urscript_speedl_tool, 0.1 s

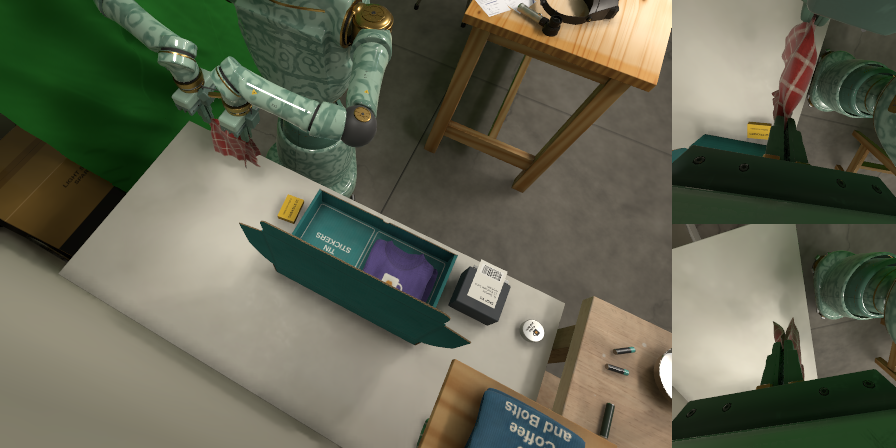R -332 856 681, 4 100 -2, 48 0 88, 3. L -222 854 620, -5 100 3, 47 0 88, 3. Base. Camera 1864, 2 92 39, 100 -2 0

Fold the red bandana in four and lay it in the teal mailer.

speedl(in_tool([-0.002, 0.003, -0.002, 0.00, 0.00, 0.00]), a=5) # right
rq_move(243) # right
speedl(in_tool([0.000, 0.000, 0.000, 0.00, 0.00, 0.00]), a=5) # left
rq_move(243) # left
set_base([0.004, 0.230, 0.00])
